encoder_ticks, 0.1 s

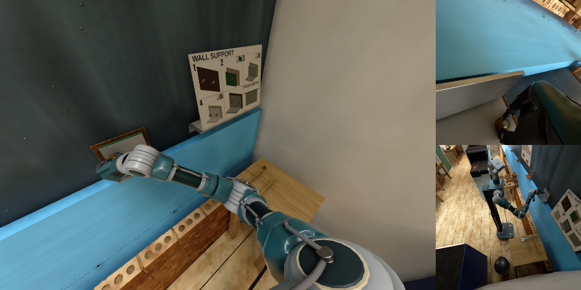R joints 46 17 -45 104 29 -61 -101, 648 71 1154, 99 12 -9, -15 77 -62, 6, tips 13 31 124, 16 59 126, 7 44 67, -10 40 59, -21 40 54. Torso joints 811. Base. Head -32 40. Camera 127 -47 1542, 65 -40 -65, -53 -85 0
2571,2239,1541,3237,2383,1351,904,6,13,31,124,16,59,126,7,44,67,-10,40,59,-21,40,54,811,0,0,2048,1685,2503

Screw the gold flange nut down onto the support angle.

2440,2215,1650,3240,2429,1571,990,0,18,48,119,19,42,119,7,44,65,-10,41,57,-21,41,52,810,0,0,2048,1686,2503
